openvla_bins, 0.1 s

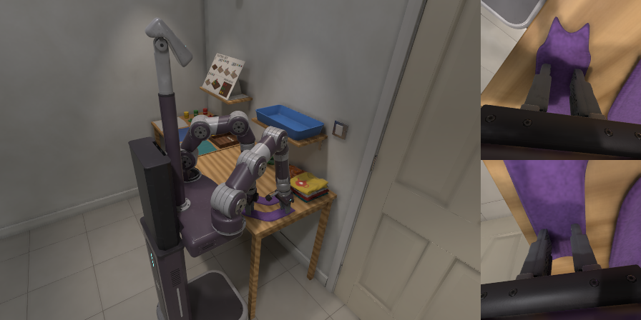R 239 261 1418, 16 79 60, -54 -44 72, 29. L 49 266 1404, 3 88 48, 42 -45 79, 28. Base. Camera 951, 2 -86 -50

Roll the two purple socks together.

128 129 129 128 128 128 77 128 128 129 128 128 128 77 128 128 128
